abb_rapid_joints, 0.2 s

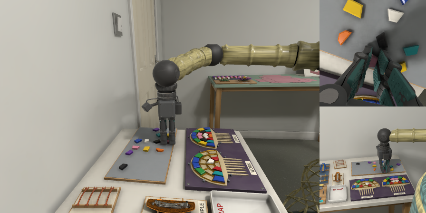R joints 93 16 85 87 93 86 67, 767 115 28, 0 0 -100, 8 -100 0, 14. Torso joints 523. Camera 689 742 338, 16 -94 -29, -99 -15 -4
MoveAbsJ [93.0,15.6,84.6,87.3,93.1,85.6,66.7], vmax, fine, tool0;
g_MoveTo 14.5;
Set_torso [523.4];

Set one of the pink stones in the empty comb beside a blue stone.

MoveAbsJ [93.6,15.5,84.9,87.3,93.6,86.0,67.3], vmax, fine, tool0;
g_MoveTo 10.9;
